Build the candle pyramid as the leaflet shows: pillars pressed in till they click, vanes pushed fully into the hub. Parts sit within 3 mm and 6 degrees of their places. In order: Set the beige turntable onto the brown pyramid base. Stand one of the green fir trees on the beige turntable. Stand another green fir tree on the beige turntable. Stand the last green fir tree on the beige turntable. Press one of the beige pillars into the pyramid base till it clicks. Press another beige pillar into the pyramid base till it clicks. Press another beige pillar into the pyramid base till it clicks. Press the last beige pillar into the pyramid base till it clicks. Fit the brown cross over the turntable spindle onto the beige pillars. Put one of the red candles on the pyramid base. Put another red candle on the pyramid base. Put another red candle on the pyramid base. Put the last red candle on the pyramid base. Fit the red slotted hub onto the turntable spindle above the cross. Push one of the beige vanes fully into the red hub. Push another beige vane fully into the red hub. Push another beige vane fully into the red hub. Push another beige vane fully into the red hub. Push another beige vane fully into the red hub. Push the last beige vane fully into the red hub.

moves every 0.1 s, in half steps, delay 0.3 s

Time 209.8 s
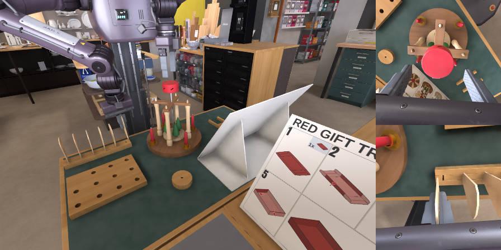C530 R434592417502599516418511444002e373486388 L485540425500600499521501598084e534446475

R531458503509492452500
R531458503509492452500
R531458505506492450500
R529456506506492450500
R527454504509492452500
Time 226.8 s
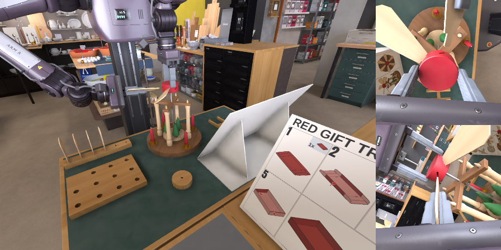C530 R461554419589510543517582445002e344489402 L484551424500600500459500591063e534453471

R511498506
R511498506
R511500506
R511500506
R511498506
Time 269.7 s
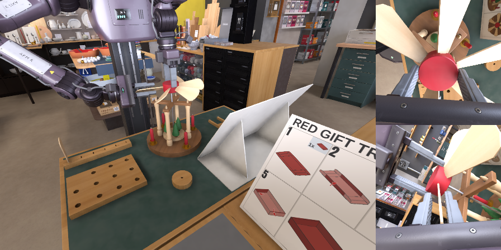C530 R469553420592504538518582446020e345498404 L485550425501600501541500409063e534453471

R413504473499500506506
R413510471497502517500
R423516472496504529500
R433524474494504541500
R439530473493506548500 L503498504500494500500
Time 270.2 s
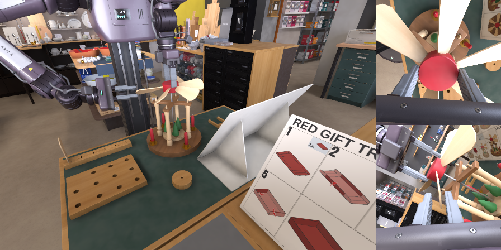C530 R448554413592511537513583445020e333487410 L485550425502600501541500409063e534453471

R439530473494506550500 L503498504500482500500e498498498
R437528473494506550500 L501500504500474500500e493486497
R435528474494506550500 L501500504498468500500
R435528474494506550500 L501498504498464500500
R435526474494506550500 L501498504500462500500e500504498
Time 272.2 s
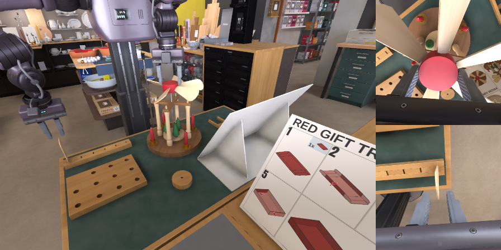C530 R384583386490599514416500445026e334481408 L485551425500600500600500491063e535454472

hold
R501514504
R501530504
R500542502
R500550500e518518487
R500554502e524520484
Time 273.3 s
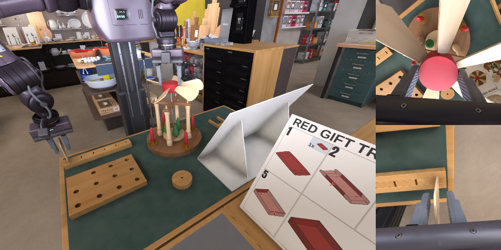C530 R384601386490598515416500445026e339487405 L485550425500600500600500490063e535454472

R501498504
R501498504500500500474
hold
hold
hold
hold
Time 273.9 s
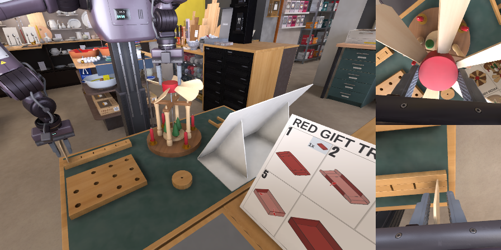C530 R384603386490598514416500445026e340488404 L485550425500600500600500490063e535454472

hold
hold
hold
R500480502
R500460502
R500448502
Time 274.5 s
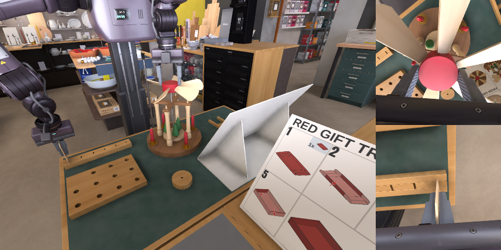C530 R384603386490598514416500445002e340488404 L485550425500600500600500490063e535454472

R505444505499500496500
R529450516503498483500
R553458526505494469500
R570464532506492461500
R576466535507492454500
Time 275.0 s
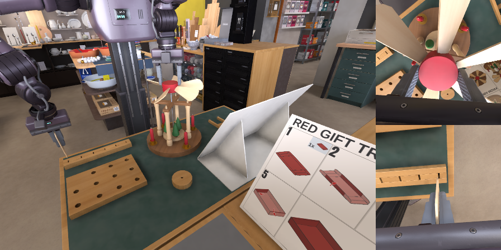C530 R387590387496599515417505445002e335482407 L485550425500600500600500490063e535454472

R581464538509492452500
R581462538509492452500
R579462536506492450500
R577462537506492450500
R579462536507492452500
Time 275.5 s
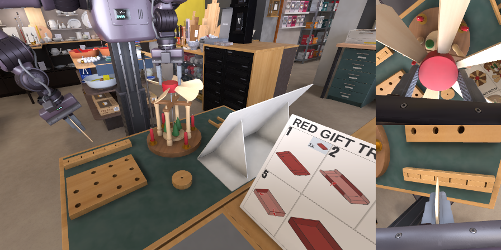C530 R407581396535591522431541440002e329477413 L485550425500600500600500490063e535454472

R577460537507492452500
R577458539507492452500
R575458537506492450500
R573458537509492452500
R573458537509492452500
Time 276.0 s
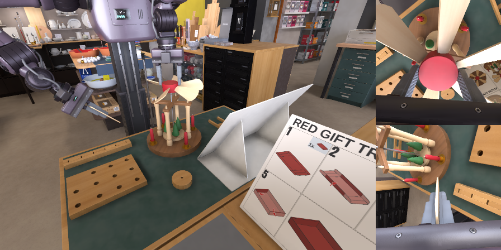C530 R429570405569565531462570439002e328477414 L485550425500600500600500490063e535454472

R573458537507492452500
R571458538507492454500e533544477
R566462534506494459500
R561468529505496465500
R548480525503498479500
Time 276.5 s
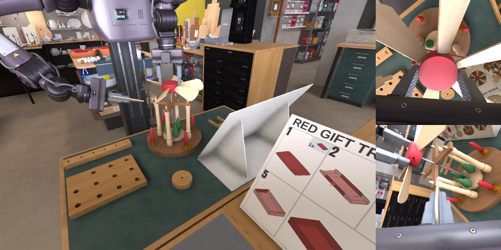C530 R449558415587526541502582443002e334486409 L485551425500600500600500490063e535454472

R535492517
R518498509
R505498505500500500500
hold
hold
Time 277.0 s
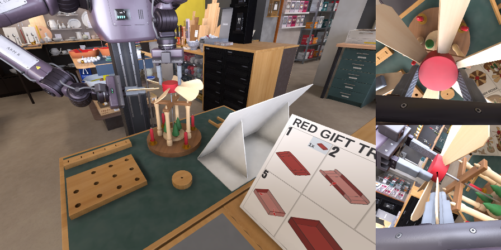C530 R461554419590510543517582445002e340494407 L485550425500600500600500490063e535454472

hold
R504496499
R506494497
R508494501
R509498505
R511498506
R511498506
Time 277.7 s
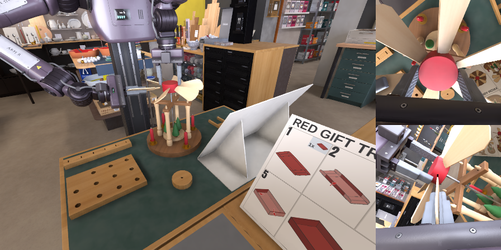C530 R462553418590510543517582445002e340495406 L485550425500600500600500490063e535454472

R511498506
R511498506
R511498506
R511498506
R511500506
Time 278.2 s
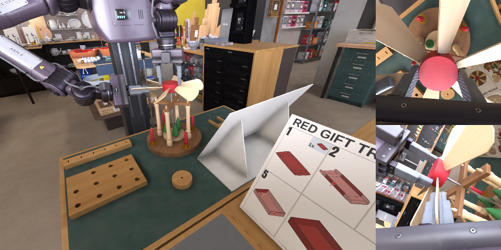C530 R465553419590510543517582445002e342496406 L485550425500600500600500490063e535454472

R511500506
R509498507
R509498507
R509498507
hold
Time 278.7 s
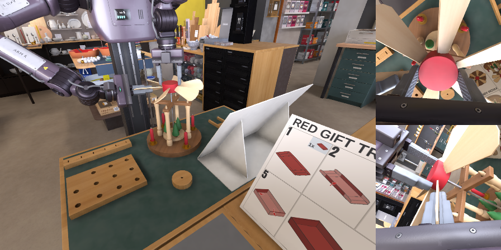C530 R468553420590510543517582445002e343498405 L485551425500600500600500490063e535454472

hold
hold
R503500506
R505500505
hold
hold
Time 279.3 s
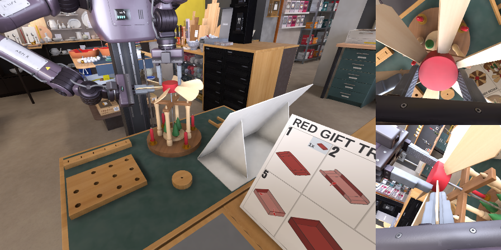C530 R469553421590510543517582445002e344498405 L485551425500600501600500490063e535454472

R503498506500500502518
hold
hold
hold
R503500504
hold
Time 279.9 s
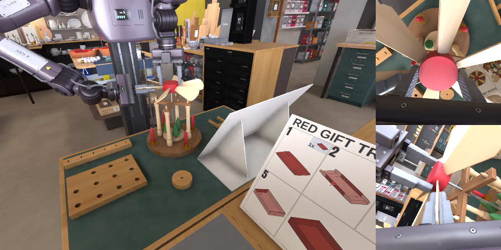C530 R469553421590510543517582445004e344498405 L485550425501600501600499490063e535454472

hold
R488498500
R473498494
R455498487
R439498483
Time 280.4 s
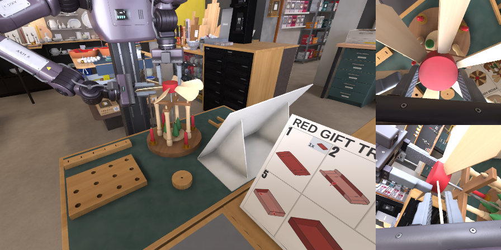C530 R469553421590510543517582445020e344498405 L485551425500600500600500490063e535454472

R426500479
R422500478 L501498504498498500517
R426498477 Le498492500
R434498482 L503498504500500500500
R451500487
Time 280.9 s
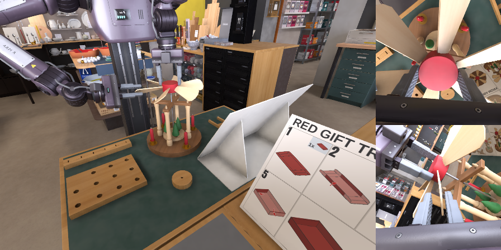C530 R453553416590511543517582445020e334489409 L485550425500600500600500490063e535455472

R468500491 L500500502
R483498497
L501498504
R501498504 L501484504
L501464504e495474505
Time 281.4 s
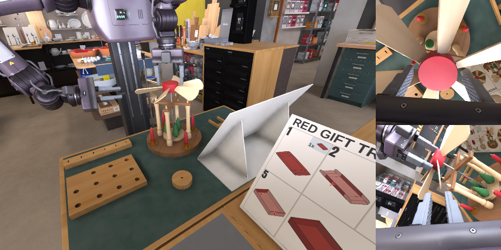C530 R439553411590510543517582445020e330483412 L485550425500600500600500491080e535453472

L501444504e489450510
L501430504e490448516
L498438502e494464513
L500456502e491470509
L502476502e493478505
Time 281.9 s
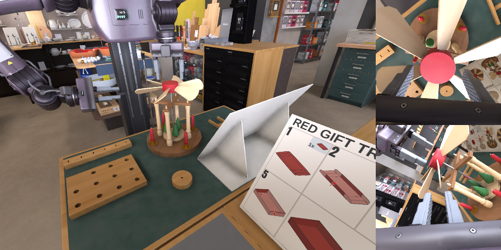C530 R439553411590510543517582445020e330483412 L485543425500600500600500491080e534447474

hold
L501498504
hold
hold
hold
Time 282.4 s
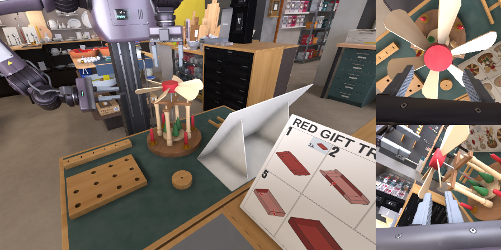C530 R439553411590510543517582445020e330483412 L485533425500600500600500491080e533440477

hold
hold
hold
hold
hold
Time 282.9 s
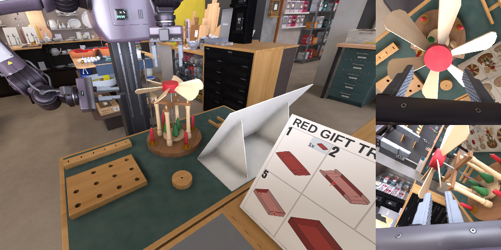C530 R439553411590510543517582445020e330483412 L485533425500600500600500491080e533440477

hold
hold
hold
hold
hold
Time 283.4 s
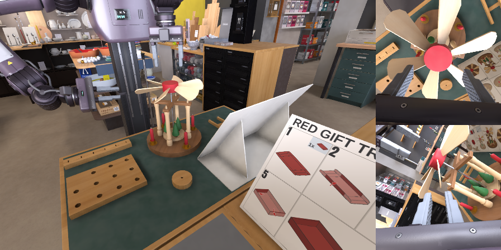C530 R439553411590510543517582445020e330483412 L485533425500600500600500491080e533440477

done
